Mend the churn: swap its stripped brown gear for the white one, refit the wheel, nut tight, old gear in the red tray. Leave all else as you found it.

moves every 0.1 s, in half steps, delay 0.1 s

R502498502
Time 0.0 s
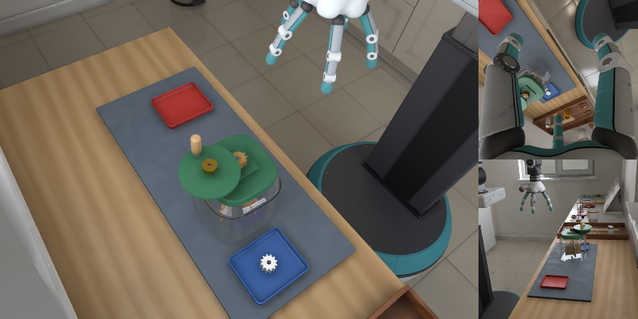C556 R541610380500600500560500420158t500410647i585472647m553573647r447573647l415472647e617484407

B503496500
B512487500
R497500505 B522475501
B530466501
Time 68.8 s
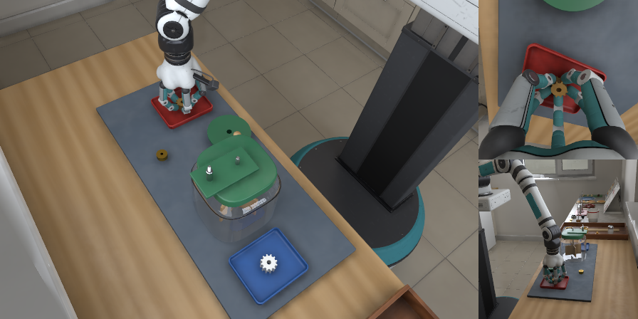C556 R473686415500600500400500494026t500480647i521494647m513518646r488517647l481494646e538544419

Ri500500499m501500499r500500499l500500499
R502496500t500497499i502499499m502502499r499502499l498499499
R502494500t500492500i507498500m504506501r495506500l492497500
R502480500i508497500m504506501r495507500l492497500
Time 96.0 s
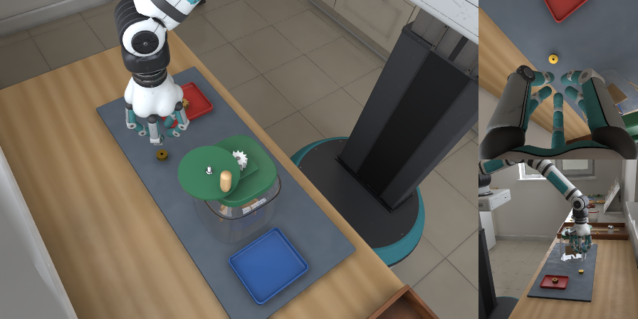C556 R467660371501600500562500422031t500474646i522493645m513519645r487518645l479493645e545534397

R488546516500480502500
R494530511500488502500r499501501
R499512506
R501502504498498500500
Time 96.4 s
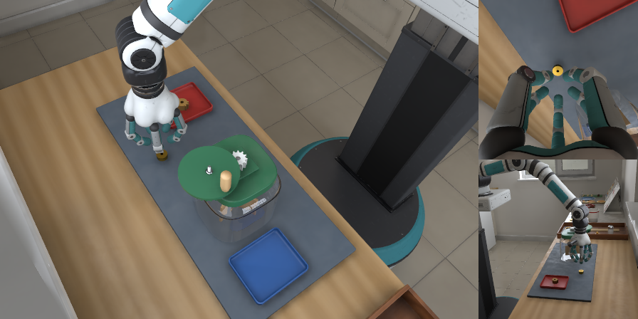C556 R465670374500600500572500431037t500473647i525492647m515521646r485521646l476492646e542544398

hold
R502498502500500500500
R502500500
R502512498
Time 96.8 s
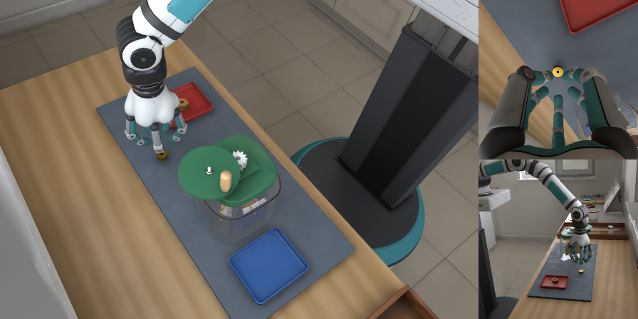C556 R465670375500600500573500431037t500473647i525492647m515521646r484522647l475492646e541544399

R502528498
R500544500
R500554502
R502548502
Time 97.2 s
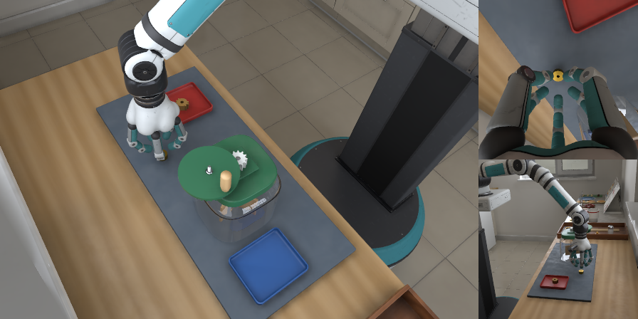C556 R464678374500600500573500431037t500473647i525492647m515521646r484522647l475492646e540549398

R502536502
R502528500
R502524502
R502512502
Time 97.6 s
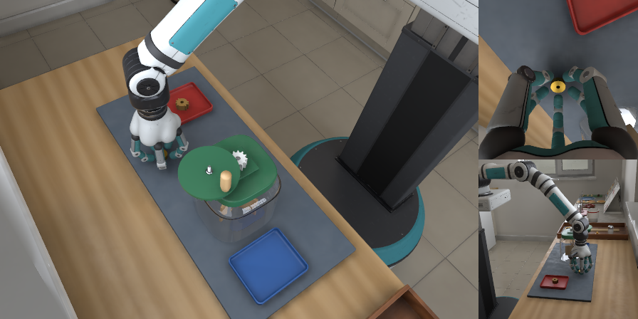C556 R464686374500600500573500431037t500473647i525492647m515521647r484522647l475492646e539557398

hold
hold
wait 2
Rt500504500i497501500m498497500r502497500l502501501
Rt500506500i495502500m497496500r503496500l506502501
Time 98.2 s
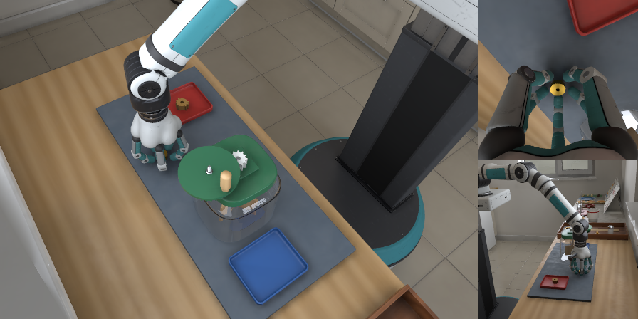C556 R465687374500600500573500431037t500473647i525492647m515521647r484522647l475492646e539558398

Rr503495500l504502500
Rt500506500i495502500m497496500r503495500l506502500
Rt500505500i495502500m497496500r503495500l505502500
Ri495501500m497496500r503496500
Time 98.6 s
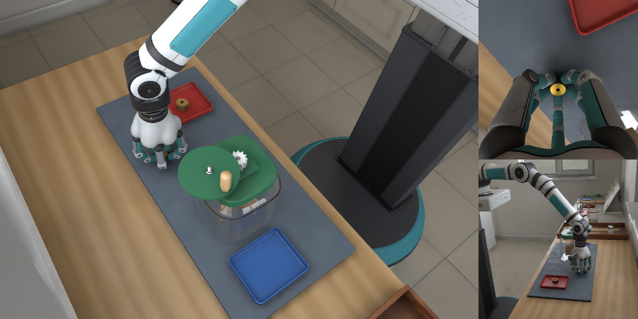C556 R465687374500600500573500431025t500480647i520494647m512517647r488517647l480494647e539558398

Rt500504497i494502497m497495497r504494496l506502496
Rt500508495i489503493m494491494r508490493l511503493
R502490500m494491493r508490492l511504492
R500474500t500509495i488504493m493490493r508489493l512504493
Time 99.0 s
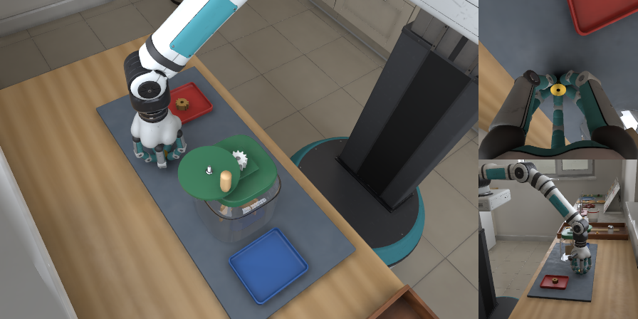C556 R465687374500600500573500431021t500482646i518494646m511515646r489515647l483494646e539558398

R502454498500498500500t500508496i489503494m494492494r506490494l510504494
R507440495500492500500
R514426486500482500500r506490494
R521414479500470500500m494492495
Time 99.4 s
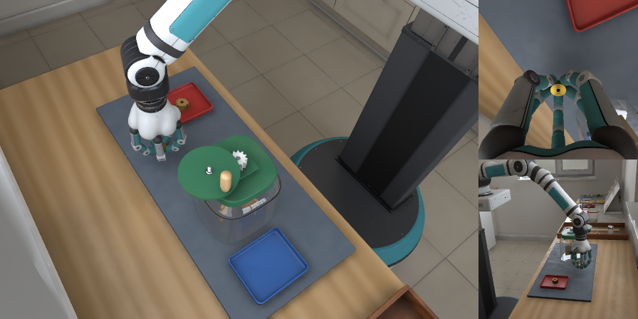C556 R465677373500600500576500435020t500482646i518494646m511515645r489515646l483494646e540551398

R524406472500464500500
R526404470500462500500t500509495i488504493m493491494r507489493l511504494
R526404470500462498500t500508496i489504494m494492495r506490494
R526404470502462498500t500509495i487504493m493490494r507488492l512504493
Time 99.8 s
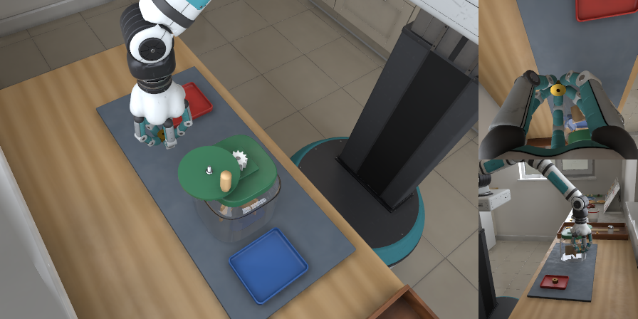C556 R470657367499600500590500457020t500482646i518495646m511515645r489515646l483494646e546534396

R528406470502462500500t500510494i486504492m492489493r508486491l514505492
R528406468500462500500t500512494i484505491m491487492r509485490l515506491
R533410461500458498500t500508496i489503494m495492495r506490494l510504494
R540420454500456498500t500509495i487503493m494491494r507488493l512505493
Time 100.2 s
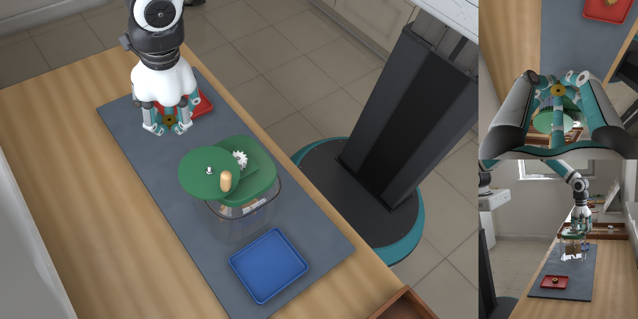C556 R476636359499600500599501486020t500482646i517495646m510515645r489515646l483494646e554519394

R548434444500454498500t500510495m493490494r508488492l513505493
R555450435500454500500t500509495i488503494m494491495r507489493l511505494
R556468431500458500500
R551486436500464498500i487504493m494490494l512505493
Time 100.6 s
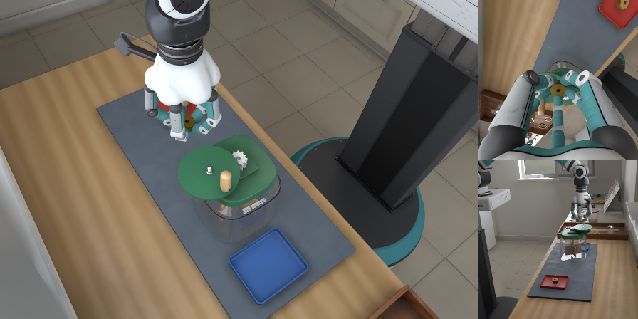C556 R487623346499600500598501521020t500482646i517494646m510515645r489515646l483494646e563510391

R541496449500472498500t500510495m493489493r508487492l513505493
R529502465500482500500
R519500481498490500500i486504492
Rm493490494
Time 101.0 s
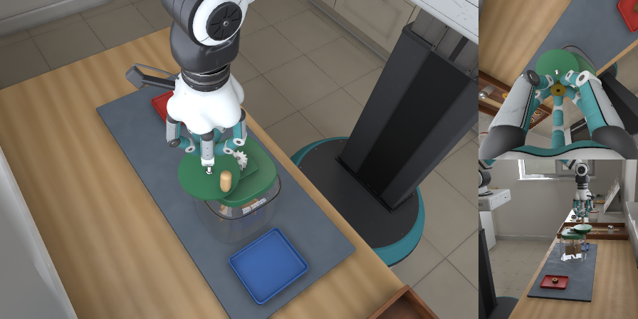C556 R494623335500600501592500538020t500482646i517495646m511515645r489515646l483494646e567509386

hold
Rt500508496i489503494m495492495r506489494l510504495
hold
hold
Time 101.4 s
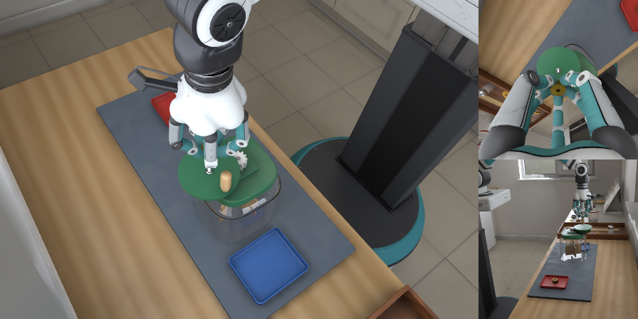C556 R495623335500600500592500539020t500482646i517495646m510515645r489515646l483494646e568509385

R501516504l510505494
R499536504
R499544504
R498538502
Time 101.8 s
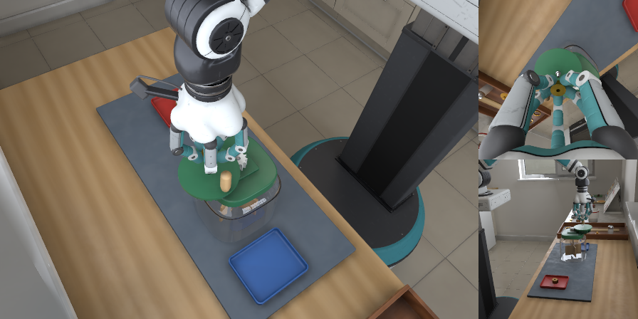C556 R495628335500600500592500539020t500482646i517495646m511515645r489515646l482494646e566511385

R503528504
R503520504
R503518504
R500516502
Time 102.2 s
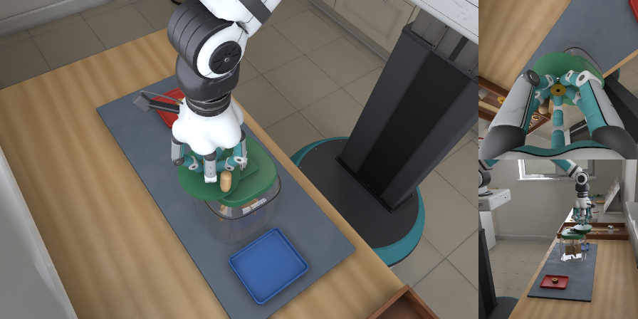C556 R495635335500600500592500539020t500482646i517495646m511515645r489515646l482494646e564514383

R500508502
hold
Rt500509495i487503493m494491494r507487492l512505493
Rt500511494i486504492m493489493r508486491l514505492
R500500502500502500500t500513493i483505490m491487492r510483489l517506491
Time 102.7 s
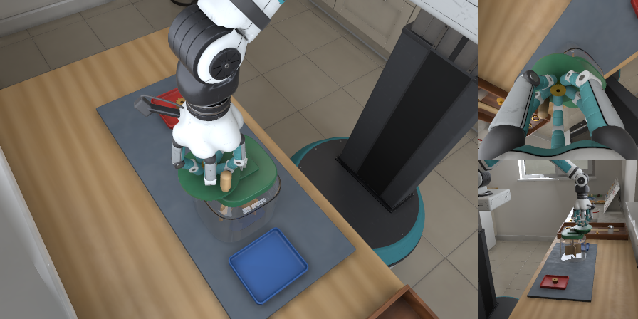C556 R495636335500600500592500539020t500482646i517494646m511515645r489515646l483494646e564515383

R500500502500514500500t500514492i482505489m490486491r511483488l518507489
R500500502500532500500
R500500502500552500500i481505489r511482488
R500500502500568500500
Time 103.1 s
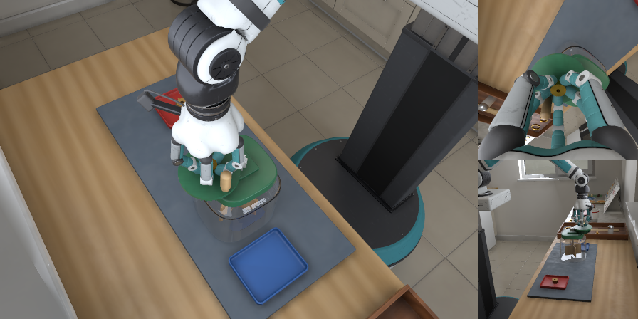C556 R495636335500600500597500523020t500483646i517495645m511515645r489515646l483495646e564515383

R500500502500584500500
R500500502500596500500
R502500502500602500500
R502500502500602500500
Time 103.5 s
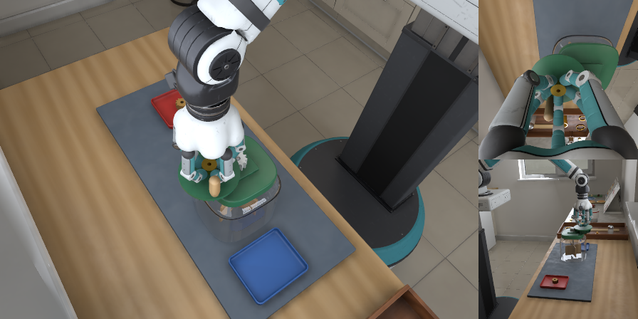C556 R495636335500600500591500459020t500483646i517494645m511515645r490515646l483495646e564515383

R500500502500602500500
R500500502500604500500
R500500502498604500500
R500500502498602500500
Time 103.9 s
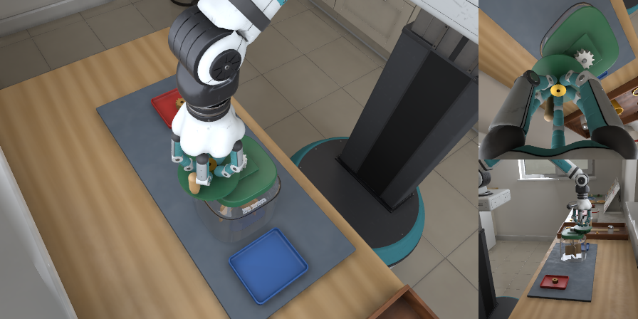C556 R495636335500600500537500407020t500483646i517494646m511515645r490515646l483495646e564515383

R500500502500602500500i482506489r509481488
R500500502500602500500
R500500502500602500500
R500500502500602500500
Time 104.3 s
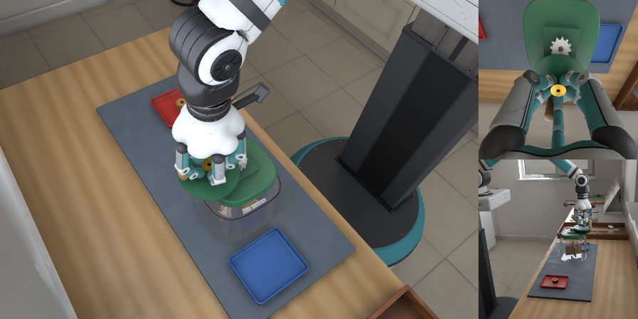C556 R495637335499600500462500407020t500483646i517495645m511515645r489515646l483495646e564515383

R500500502498604500500
R501500504498604500500
R501500504500602500500
R500500502500602500500
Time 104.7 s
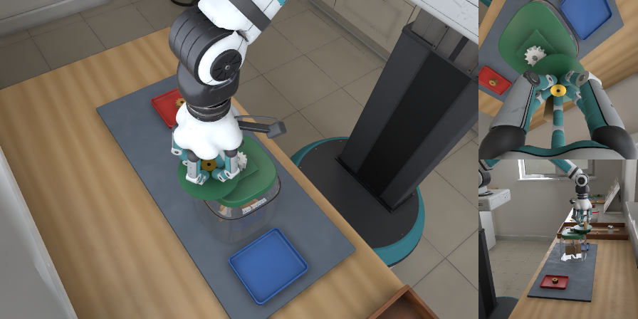C556 R495637335500600500408500460020t500483646i517495645m511515645r489515646l483495646e564515383

R501500504498602500500
R501500504498602500500
R501500504500602500500
R503500504500602500500
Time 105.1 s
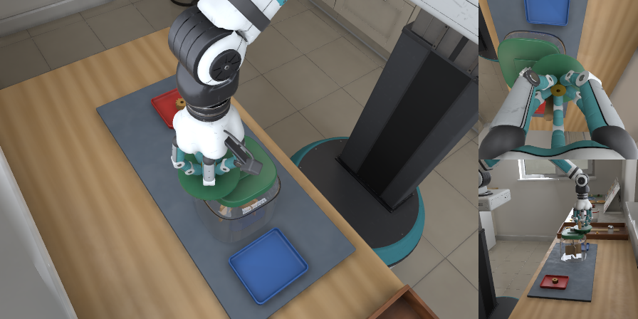C556 R495637335500600500406500535020t500483646i517495645m510515645r489515646l483495646e564515383

R503500504500602500500
R503500504500602500500
R503500504500602500500
R503500504498602500500
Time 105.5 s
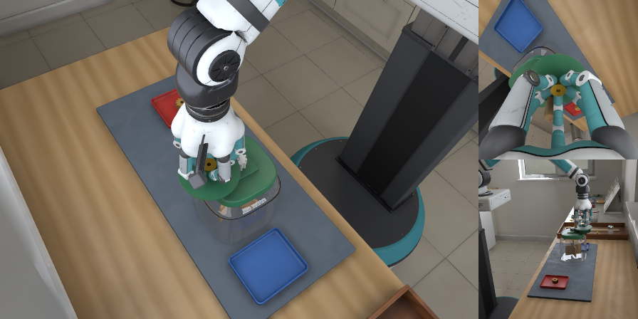C556 R495637335500600500457500590020t500483646i517495645m511515645r489515646l483495646e563515383

R503502504498602500500
R503502504500602500500
R503500504500600500500
R503500504500586500500
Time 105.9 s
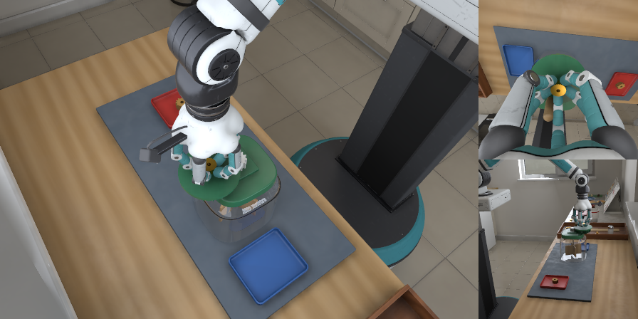C556 R494637335500600500532500595020t500483646i517495645m511515645r489515646l483495646e563515383

R503502504500568500500
R503502504500542500500
R503500504500516500500
hold
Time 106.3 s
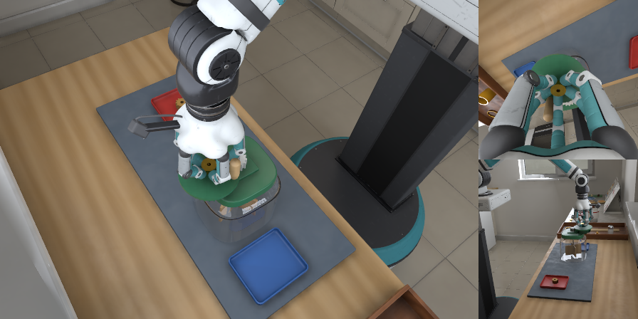C556 R494637335500600500569500572019t500482646i517495645m510514645r489515646l483494646e564515383

hold
R500498502500500500500
hold
hold
hold
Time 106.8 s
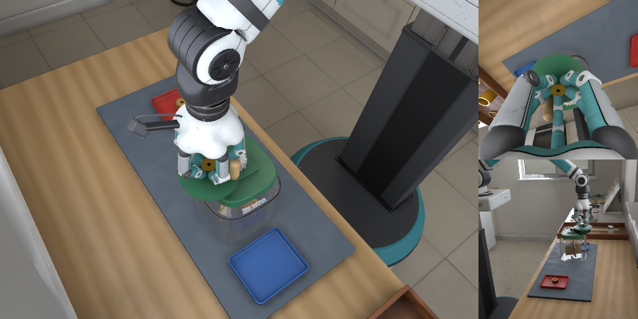C556 R494637335500600500569500572020t500483646i517495645m510515645r489515646l483494646e564515383

R503500504500498500500t500510494i486504492m492490493r507486491l513505492
Rt500504498i495501498m497496498r503495497l505502498
R502502502500496500500t500499500i501500500m501500500r500501500l499500500
R502502502500490500500m501501500r500501500
R502500502500474500500t500499500r499501500
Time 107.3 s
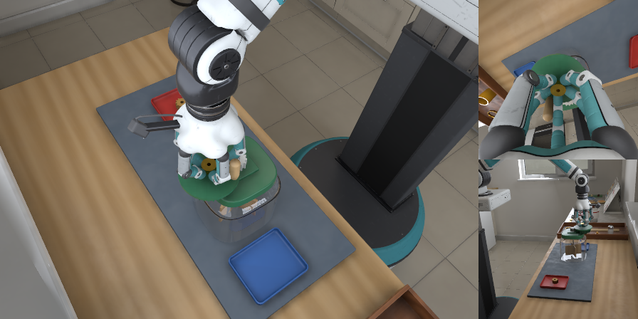C556 R494637335500600500568500573021t500481646i518494646m511515646r489515646l482494646e564515383

R503500504500456500500i500500499m500501500l499500500
R501500504500432500500t500497500i502499500m502502500r498502500l497500500
R500498502500410500500i503498500m502503500r498503500l496499500
R500498502500398500500t500497499m502502500l497499500
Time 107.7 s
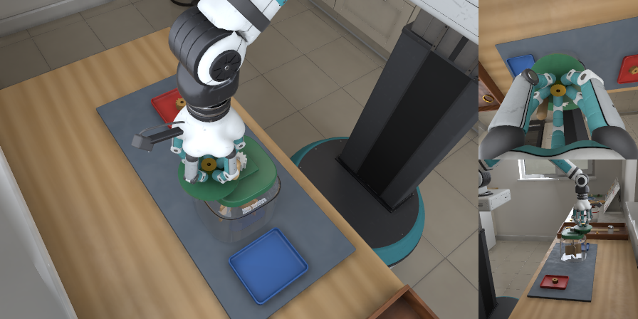C556 R495637335500600500540500592025t500479646i520494646m512517646r488516646l481493646e563515383

R502498502500396500500i501499500m501501500
R503498504500398500500t500499500
R501496504500398500500l499501500
R501496504500396500500t500501500
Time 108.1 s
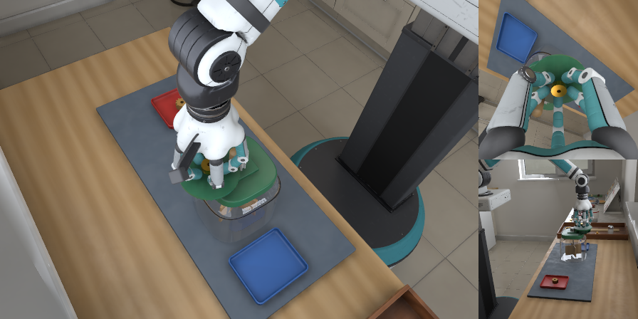C556 R495637335500600500465500594031t500476646i522493646m513519646r486519646l479492646e564515383

R500498502500396500500
R500498502500396500500l499502500
R500498502500398500500
R500498502500398500500
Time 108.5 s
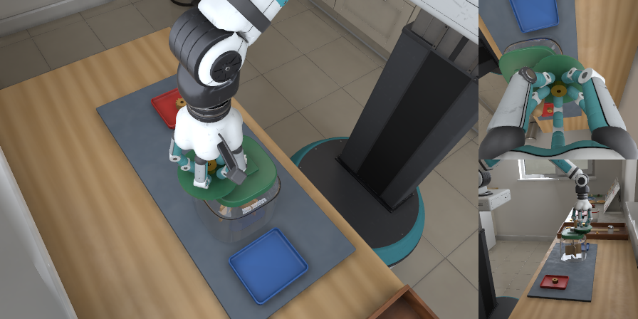C556 R495637335500600500409500541030t500477646i522493646m513519646r486519646l478492646e564515383

R500498502500396500500
R499498504500396500500
R499498504500398500500
R500498502500398500500l500501499
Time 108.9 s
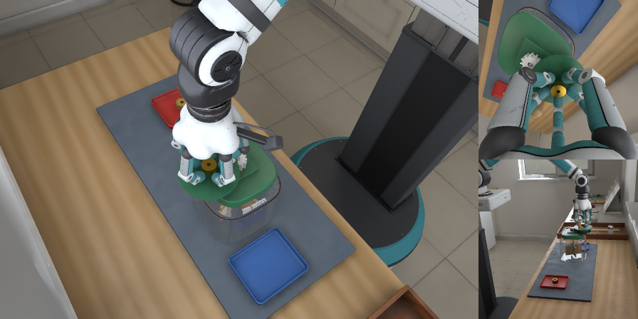C556 R495637335500600500406500465030t500477646i522493646m513519646r486519646l478493646e564515383

R500498502500396500500
R500496502500396500500
R500496502500396500500l500501500
R500498502500396500500
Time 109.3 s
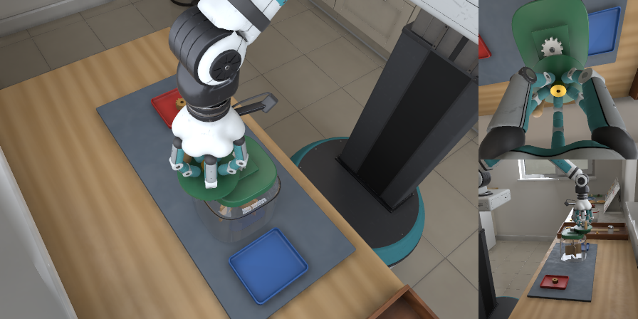C556 R495637335500600500459500409030t500477646i522493646m513519646r486519646l478493645e564515383

R502498502500398500500
R502498502500398500500
R500498502500396500500l500501501
R500498502500396500500
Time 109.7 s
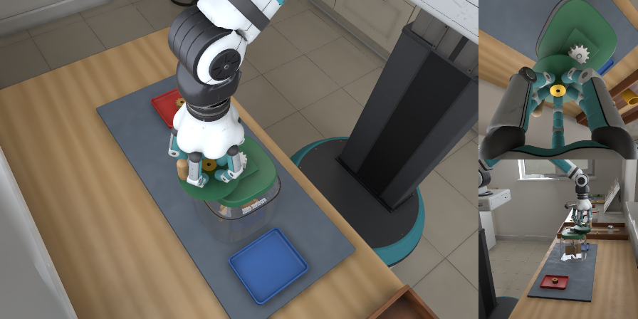C556 R495637335500600500535500406030t500477646i522493646m513519646r486519646l478493645e564515383

R502498502500400500500
R502498502500418500500
R503498504500440500500
R501498504500466500500
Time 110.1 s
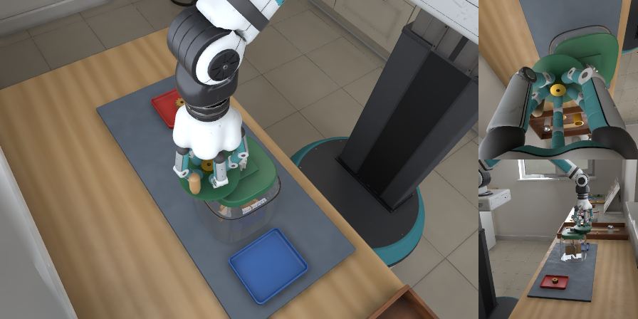C556 R495637335500600500588500453030t500477646i522493646m513519646r486519646l478493646e563515383

hold
Rl500500499
hold
Rt500500501i500500501m500500501r500500501l501500501
Rt500503501i497501501m498498501r502497501l502501501
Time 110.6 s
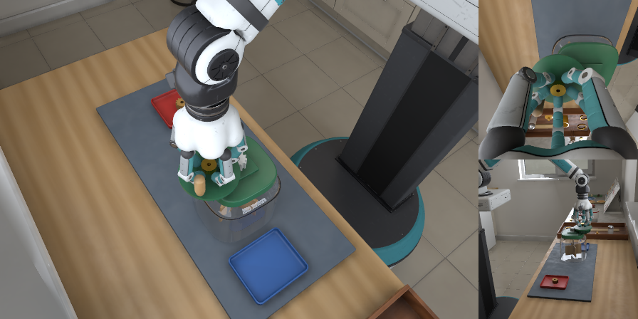C556 R495637335501600500594500466030t500477646i522493646m513519646r486519646l479493645e563515383

R502498502500502500500m498497501l503501501
R502498502500506500500t500504500i495502500m497496500r503496500l505502500
R500498502500510502500t500501499i498501499m499499499r501498499l501500499
R500498502500524500500t500504498i494502497m497495497r504495497l506502497
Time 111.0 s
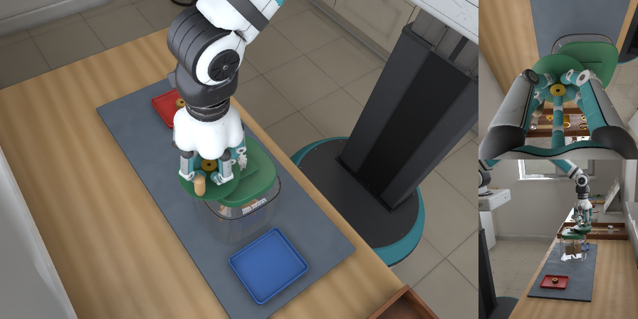C556 R495637335500600500593500463024t500480647i519494647m511516647r488516647l481494647e563515383

R502498502500542500500t500509495i488504493m493490493r508489493l512503493
R501498504500570500500t500510495i486504492m492489492r509488492l514504492
R501498504498592500500m492490493r508489493l513503493
R501496504498600500500t500510495i487505492m491490493r508489492l514503492
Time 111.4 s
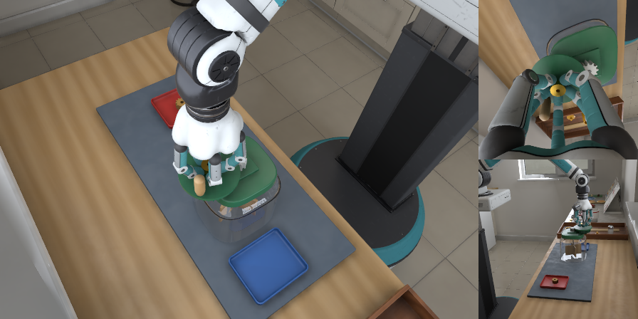C556 R495637335500600500570500429020t500481646i517494646m511514645r489515646l482495645e563515383

R501496504500602500500t500511494i485506491m490489492r509487491l516503491
R500496502500604500500t500512493i484507490m489487491r510485490l518504490
R500496502500604500500t500513493i483506489m488486490r511484489l519504489
R501496504500604500500
